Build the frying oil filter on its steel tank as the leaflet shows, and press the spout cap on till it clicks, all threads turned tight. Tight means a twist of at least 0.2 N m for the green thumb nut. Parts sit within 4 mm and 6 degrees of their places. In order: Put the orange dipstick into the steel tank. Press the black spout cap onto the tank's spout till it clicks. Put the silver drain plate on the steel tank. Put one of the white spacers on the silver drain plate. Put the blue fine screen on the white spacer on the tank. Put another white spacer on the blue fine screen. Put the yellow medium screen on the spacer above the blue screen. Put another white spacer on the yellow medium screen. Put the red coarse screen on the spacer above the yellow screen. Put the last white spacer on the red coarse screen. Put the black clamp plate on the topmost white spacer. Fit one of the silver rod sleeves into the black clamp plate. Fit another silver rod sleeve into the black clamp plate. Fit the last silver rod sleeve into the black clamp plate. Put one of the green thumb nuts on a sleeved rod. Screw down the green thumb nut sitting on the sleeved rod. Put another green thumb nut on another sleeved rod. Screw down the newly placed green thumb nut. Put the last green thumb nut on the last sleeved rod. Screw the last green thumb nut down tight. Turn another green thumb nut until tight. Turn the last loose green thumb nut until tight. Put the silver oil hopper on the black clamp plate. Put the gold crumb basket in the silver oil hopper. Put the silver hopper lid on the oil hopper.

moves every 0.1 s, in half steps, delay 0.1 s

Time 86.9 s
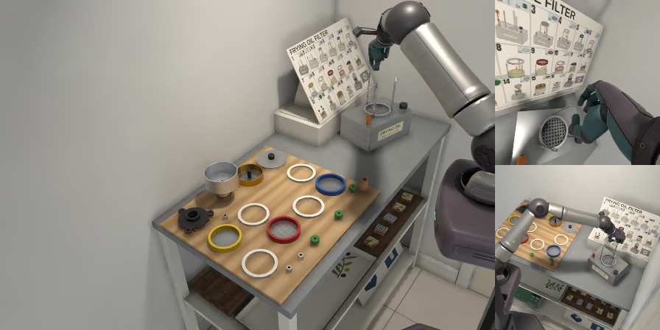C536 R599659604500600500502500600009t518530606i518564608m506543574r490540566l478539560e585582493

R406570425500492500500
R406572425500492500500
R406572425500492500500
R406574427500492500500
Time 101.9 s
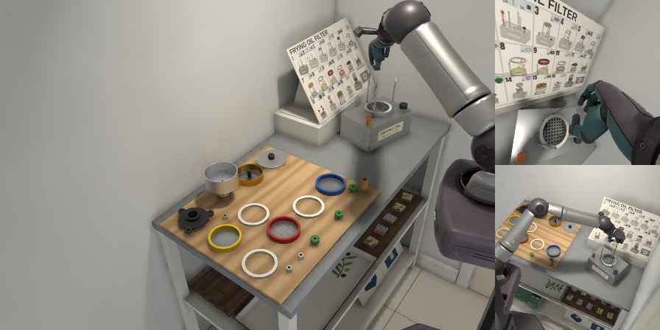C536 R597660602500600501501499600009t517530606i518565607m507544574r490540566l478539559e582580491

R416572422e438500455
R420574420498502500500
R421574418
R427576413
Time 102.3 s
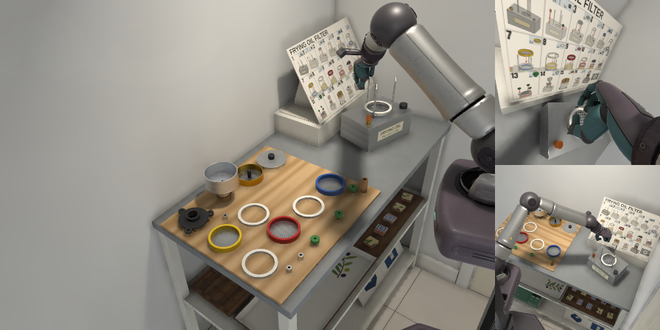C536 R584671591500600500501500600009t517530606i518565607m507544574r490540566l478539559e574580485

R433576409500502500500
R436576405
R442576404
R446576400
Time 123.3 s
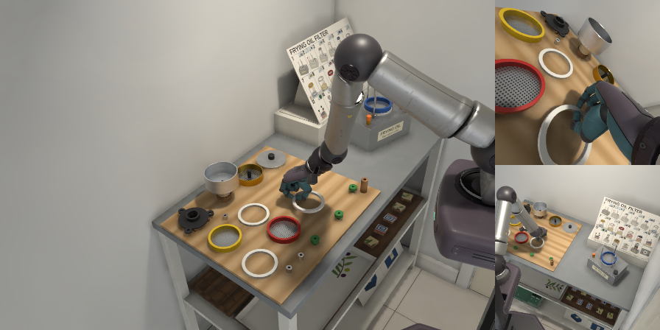C536 R520719503500600500410500544000t518536606i519556607m506544564r490541557l479541551e551587460

hold
R506482506
R513456513m500501500r500502499
R529430534500504500500e554438522
R547418557500510500500e571430535
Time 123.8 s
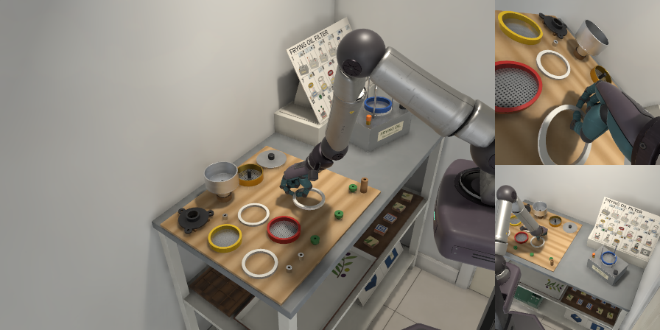C536 R522713505500600500410500544000t518536606i519556607m506545563r490543556l478542551e555581461

R564418577500516500500
R573426589498522500500
R578434594498526500500
R580440598500530500500e573462538
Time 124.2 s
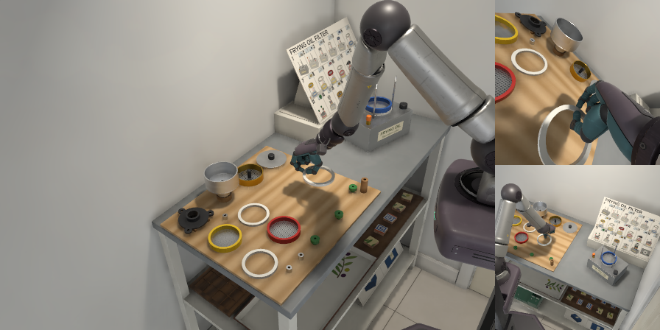C536 R533700519500600500416500555000t518536606i519556607m506545563r490543556l478542551e569571468

R582444600500530500500
R582444600500532498500
R582444600500530498500
R582444600500530500500
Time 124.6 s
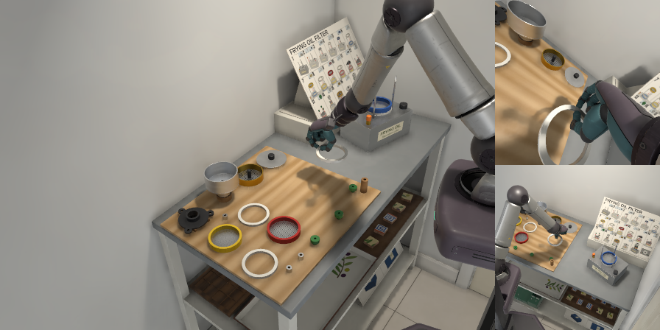C536 R545692534500600500426500567000t518536606i519556607m506545563r490543556l478542551e578567472

R582444600500530500500
R582444600500532500500
R580444598502532500500
R580444598502532500500
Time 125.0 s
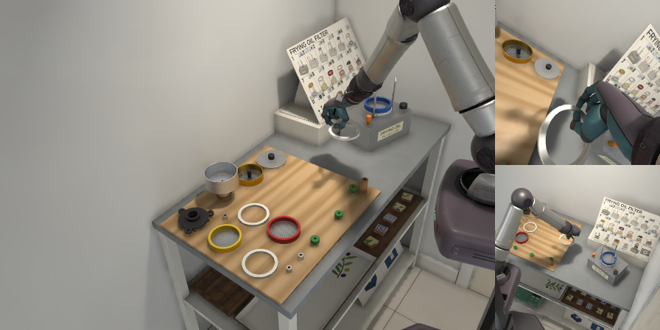C536 R559683552500600500440500580000t518536606i519556607m506545563r490543556l478542551e587563476

R582444598500530500500
R582444598500530500500
R582444598500530500500
R580444598500532500500e478532524
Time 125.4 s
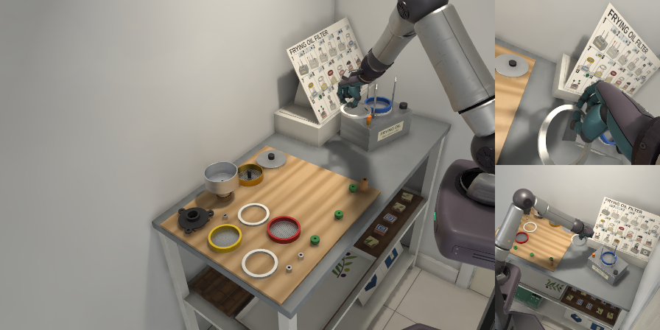C536 R573673569500600500455500589000t518536606i519556607m506545563r490543556l478542551e587565478

R580444598500532500500e478538530
R580444596500532498500e483542537
R582444596502530498500e493546545
R582446598502530500500e502550550
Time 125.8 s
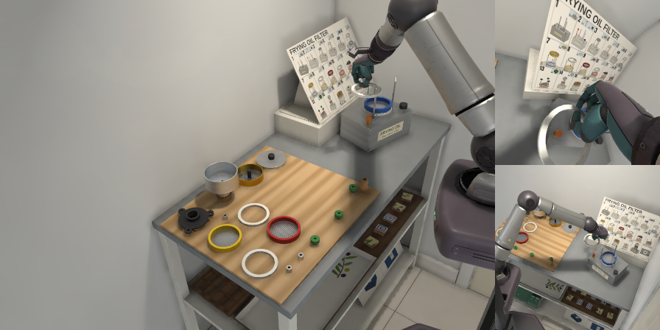C536 R588663589500600499475501597000t518536606i519556607m506545563r490543556l478542551e584573485

R584452600502528500500e513558561
R582462602500524500500e528564570
R575486588500516500500e537564569
R557516566502510500500
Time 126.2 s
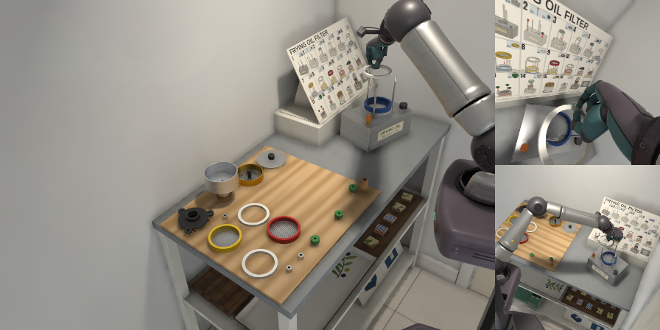C536 R601656604500600499488501599000t518536606i519556607m506545563r490543556l478542551e586580493

R535530537
R515522517
hold
hold
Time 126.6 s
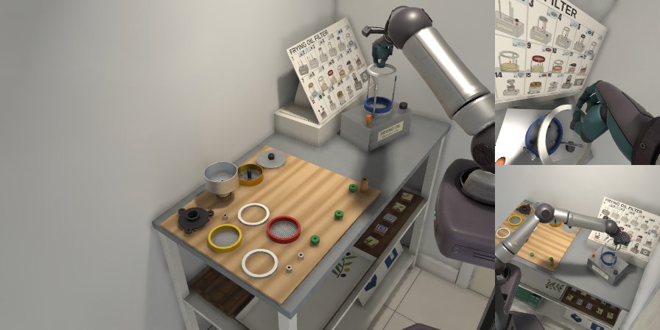C536 R607660611500600500491500600000t518536606i519556607m506545563r490543556l478542551e591588501

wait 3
R502496496
R500496494
hold
hold
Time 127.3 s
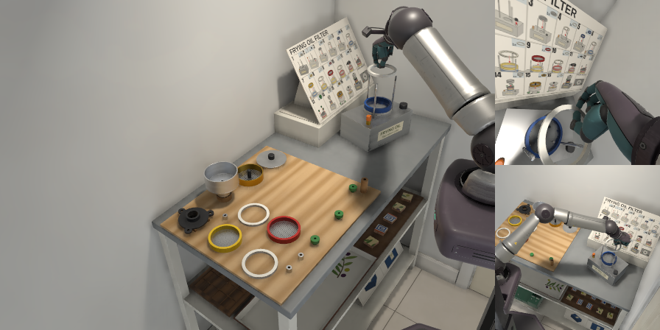C536 R607660611500600500491500600000t518536606i519556607m506545563r490543556l478542551e591588501

hold
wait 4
R502506498
R502516498
R502524498
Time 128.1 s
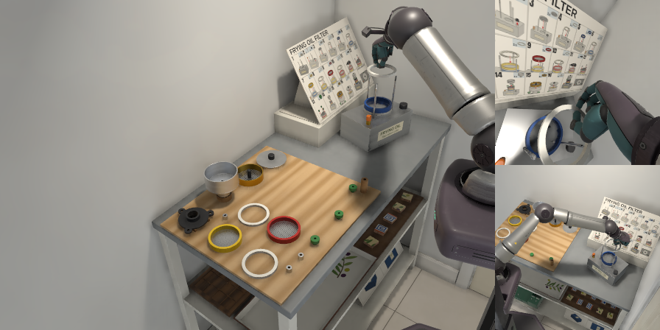C536 R607661611500600500491500600000t518536606i519556607m506545563r490543556l478542551e591588501

R502526498
R502528496
R502534496
R500552496
